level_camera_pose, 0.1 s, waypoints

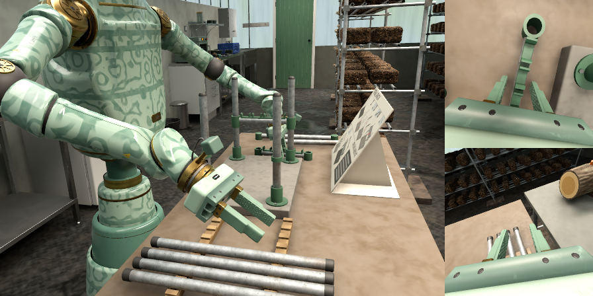R 51 303 527, 78 50 -38, -44 0 -90, 44. L 220 467 1365, 19 98 -8, -37 0 -93, 47. Base. Camera 483, -1 30 95, 100 4 0
R513576382578550462456500410044 L555617591519598492463500407047 B500500500

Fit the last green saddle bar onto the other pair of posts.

L555617591519598492464500407007 B500499500
